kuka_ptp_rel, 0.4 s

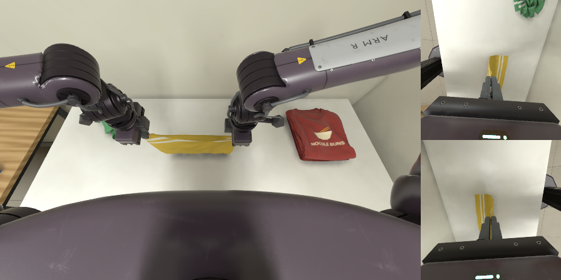R joints 113 29 -112 129 -71 -2 97, 383 -85 1167, 20 0 -98, -98 0 -20, 3. L joints 118 62 -117 136 -75 -4 72, 381 220 1178, 20 0 -98, 98 0 20, 2. Torso joints 942. Base. Head 0 62. Camera 120 1 1634, 47 0 -88, 0 -100 0

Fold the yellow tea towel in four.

R: PTP_REL {A1 -3.12, A2 -1.37, A3 -2.74, A4 4.30, A5 2.65, A6 -2.65, A7 4.81}
R: GRIP(4.9)
L: PTP_REL {A1 -2.54, A2 0.88, A3 -4.28, A4 4.47, A5 1.71, A6 -3.06, A7 2.66}
L: GRIP(4.4)
SET_torso({t1 1.1})
